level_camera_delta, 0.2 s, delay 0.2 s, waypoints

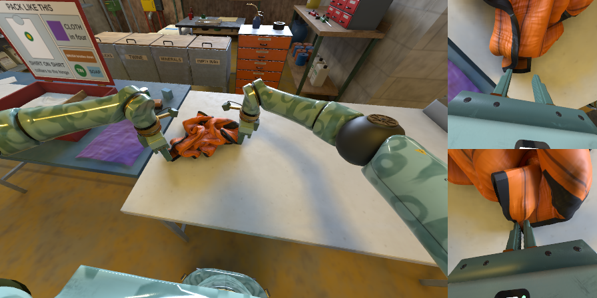R 67 450 427, -14 99 3, 15 -1 99, 7. L -210 427 338, 7 100 4, 53 0 -85, 42. Base. Head 8 50. Camera 467, 0 77 64, 100 0 0

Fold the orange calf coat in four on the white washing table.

R500503500500500500500 L500501501500500500500 B500501500
